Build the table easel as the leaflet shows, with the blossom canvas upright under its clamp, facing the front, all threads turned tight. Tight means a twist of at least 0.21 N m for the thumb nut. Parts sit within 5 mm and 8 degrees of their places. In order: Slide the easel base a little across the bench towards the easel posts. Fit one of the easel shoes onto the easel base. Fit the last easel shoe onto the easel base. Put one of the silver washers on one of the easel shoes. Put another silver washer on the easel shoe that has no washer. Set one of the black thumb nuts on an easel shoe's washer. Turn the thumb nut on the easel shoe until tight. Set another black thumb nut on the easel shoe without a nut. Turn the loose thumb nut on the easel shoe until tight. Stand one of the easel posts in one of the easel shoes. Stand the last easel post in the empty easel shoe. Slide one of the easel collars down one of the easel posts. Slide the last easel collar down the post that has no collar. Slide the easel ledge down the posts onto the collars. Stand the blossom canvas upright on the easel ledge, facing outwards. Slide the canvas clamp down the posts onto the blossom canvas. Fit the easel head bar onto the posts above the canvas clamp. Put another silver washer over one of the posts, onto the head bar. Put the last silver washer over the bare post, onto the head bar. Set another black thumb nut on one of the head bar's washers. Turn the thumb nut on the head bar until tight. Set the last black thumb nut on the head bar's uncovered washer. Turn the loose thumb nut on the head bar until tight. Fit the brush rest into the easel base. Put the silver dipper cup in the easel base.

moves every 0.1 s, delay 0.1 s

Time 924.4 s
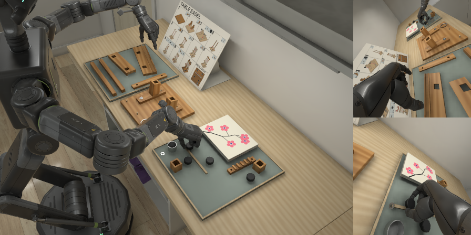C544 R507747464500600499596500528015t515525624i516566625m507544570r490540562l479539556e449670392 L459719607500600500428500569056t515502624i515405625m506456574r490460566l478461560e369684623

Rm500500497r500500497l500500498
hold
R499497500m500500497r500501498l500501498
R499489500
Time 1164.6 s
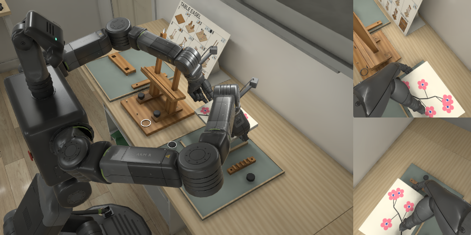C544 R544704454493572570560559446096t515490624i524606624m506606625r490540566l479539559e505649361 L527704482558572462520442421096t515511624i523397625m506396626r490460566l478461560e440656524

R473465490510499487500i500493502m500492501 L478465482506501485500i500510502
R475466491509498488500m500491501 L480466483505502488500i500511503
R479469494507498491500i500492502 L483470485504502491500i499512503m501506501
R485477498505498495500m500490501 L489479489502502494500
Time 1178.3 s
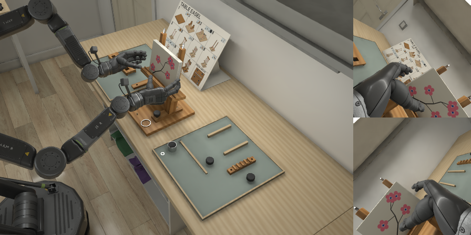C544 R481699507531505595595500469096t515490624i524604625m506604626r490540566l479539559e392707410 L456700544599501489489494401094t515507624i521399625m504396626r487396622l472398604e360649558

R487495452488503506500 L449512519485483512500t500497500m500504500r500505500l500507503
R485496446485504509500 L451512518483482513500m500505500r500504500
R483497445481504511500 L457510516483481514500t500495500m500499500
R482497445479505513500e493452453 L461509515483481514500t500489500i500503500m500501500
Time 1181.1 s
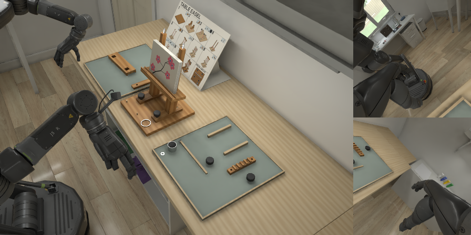C544 R450699405500600501572500431096t515490624i524604625m506604626r490540566l479539559e379665364 L363729585499600500593500536070t515496625i521411626m504411626r488410622l472409609e316660603

hold
B502499501
B510496506
B521491512
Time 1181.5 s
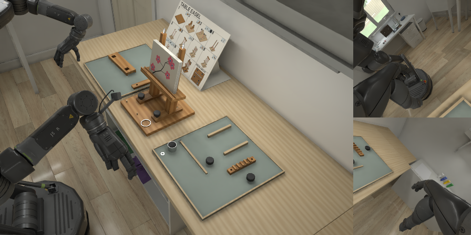C544 R450699405500600501572500431096t515490624i524604625m506604626r490540566l479539559e379665364 L362729585499600500593500536070t515496625i521411626m504411626r488410622l472409609e316660603

B532487519
B542483524
B550480528
B556477531
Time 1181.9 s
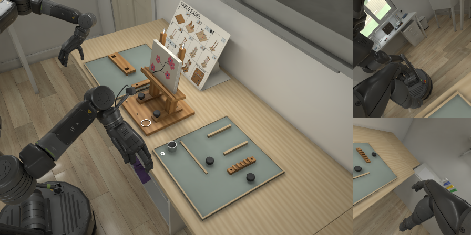C544 R465699411501600501576500435096t515490624i524604625m506604626r490540566l479539559e397665367 L369729587500600500592500540070t515496625i521411626m504411626r488410622l472409609e323660602

B561476535
B562476536
B560477535
B557477532
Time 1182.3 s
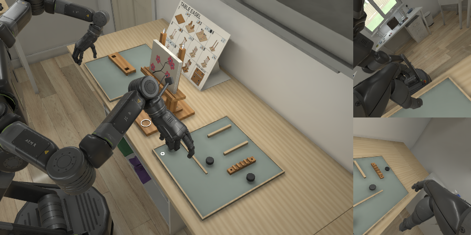C544 R497699425500600501582500442096t515490624i524604625m506604626r490540566l479539559e433665374 L385729591499600500587500549070t515496625i521411626m504411626r488410622l472409609e336660602

B552479530
B545482526
B535486521
B525489514
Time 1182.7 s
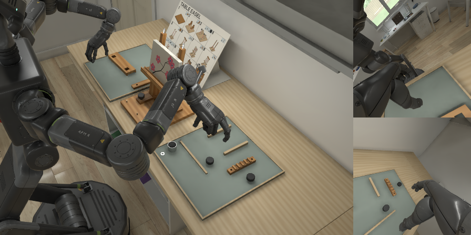C544 R525700441500600501586500450096t515490624i524604625m506604626r490540566l479539559e464665385 L398729597499600500583501556070t515496625i521411626m504411626r488410622l472409609e348660603

B514494508
hold
hold
hold
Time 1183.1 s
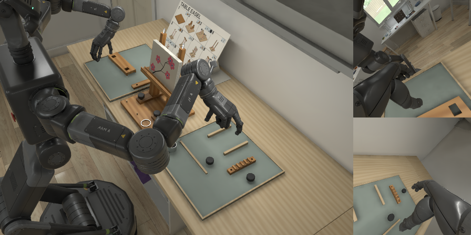C544 R533699446500600501588500452096t515490624i524604625m506604626r490540566l479539559e474665388 L401729599499600500581501559070t515496625i521411626m504411626r488410622l472409609e351660604

hold
hold
hold
hold
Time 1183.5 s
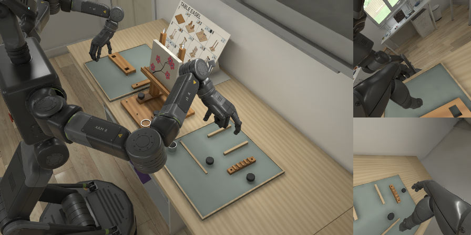C544 R532699446500600501588500452096t515490624i524604625m506604626r490540566l479539559e474665389 L401729599499600500581500558070t515496625i521411626m504411626r488410622l472409609e352660603

hold
hold
L507501505
L516504512
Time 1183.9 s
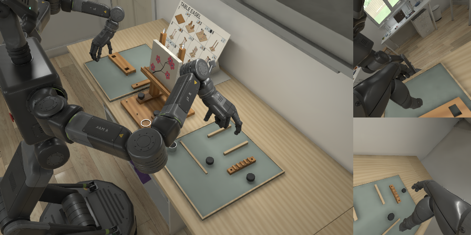C544 R532699446500600501588500452096t515490624i524604625m506604626r490540566l479539559e474665388 L401729599499600500581500558070t515496625i521411626m504411626r488410622l472409609e352660603

L528507521
L534508526
L534509525500500499500
L529510521
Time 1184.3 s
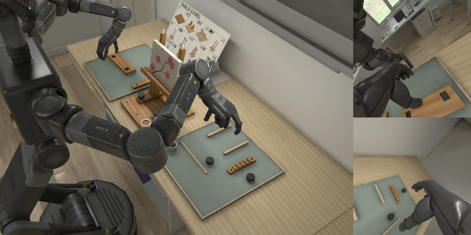C544 R532699446500600501588500452096t515490624i524604625m506604626r490540566l479539559e474665389 L410731605499600500581501559070t515496625i521411626m504411626r488410622l472409609e362662602

L518511514
L510510509
L503507504
hold
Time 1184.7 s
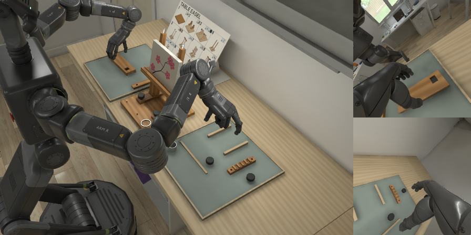C544 R532699446500600501588500452096t515490624i524604625m506604626r490540566l479539559e474665388 L418735611500600499581501559070t515496625i521411626m504411626r488410622l472409609e373666599

R499499500
hold
hold
L501506499
L502514499
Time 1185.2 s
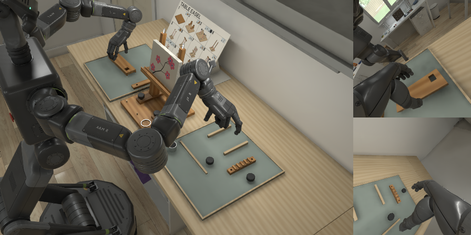C544 R532699446500600501588500452096t515490624i524604625m506604626r490540566l479539559e474665388 L419737612500600500581500559070t515496625i521411626m504411626r488410622l472409609e374667599

L502520499
L500521499
L499520499
L499516499
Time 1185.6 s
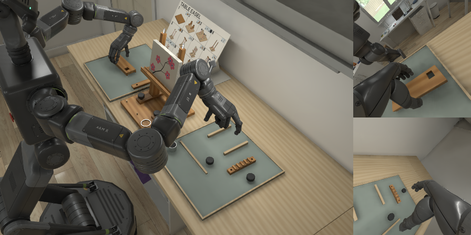C544 R532699446500600501588500452096t515490624i524604625m506604626r490540566l479539559e474665388 L420743612500600500581500559070t515496625i521411626m504411626r488410622l472409609e376670598

L499509500
hold
hold
hold
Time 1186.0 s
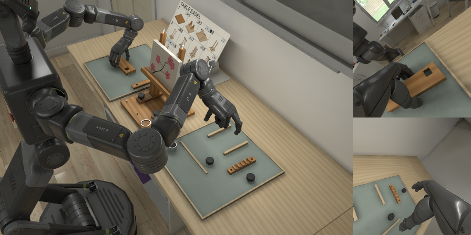C544 R532699446500600501588500452096t515490624i524604625m506604626r490540566l479539559e474665388 L420748612500600500581500559070t515496625i521411626m504411626r488410622l472409609e377673597

Lt500495500i500504500m500506500r500506500l500505500
Lt500490500i500510500m500511500r500511500l500511500
Lt500489500i500511500m500511500r500511500l500510500
Lt500491500i500504500m500505500r500505500
Lt500501500m500501500r500500499
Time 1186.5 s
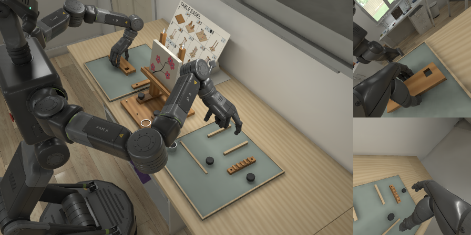C544 R532699446500600501588500452096t515490624i524604625m506604626r490540566l479539559e474665388 L420748612500600500581500559054t515488625i521419626m504420626r488420622l473420610e377673597

Lt500487499i500506499m500504499r500502500l500502500
Lt502472495i499515498m500508498r500503500
Lt503461489i499520496m500511497r500505500
Lt503463490m500511497r500505499
Li500521496m500514497l500503500
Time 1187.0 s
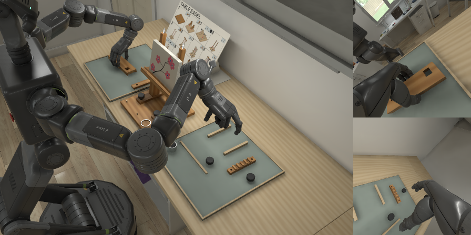C544 R532699446500600501588500452096t515490624i524604625m506604626r490540566l479539559e474665388 L420748612500600500581500559050t516485624i520420625m504420626r487420622l472423609e377673597

Lt501468492i500520496m501513497
Lt500473494i500517498m501511498
Lt499478496i500514498m501509498r501503500
L499498500t498484498i500510499m500507499r501502500
L499489500t498486498i500509499
